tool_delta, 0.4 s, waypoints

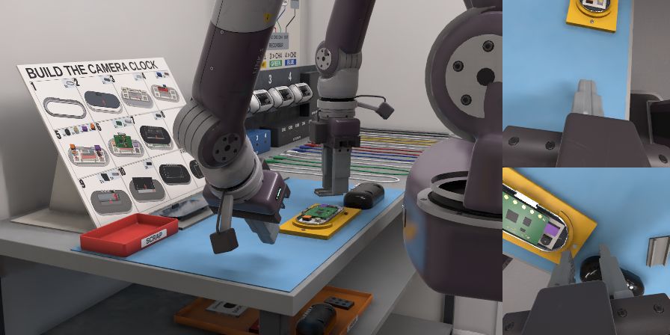R 151 260 1116, 0 100 1, -28 -1 96, 34. L 24 263 842, 32 71 63, 89 1 -46, 0. Base. Camera 1089, 0 20 98, 100 0 0

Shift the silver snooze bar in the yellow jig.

R566463500501501568500 L500500500500500500501 B500500500
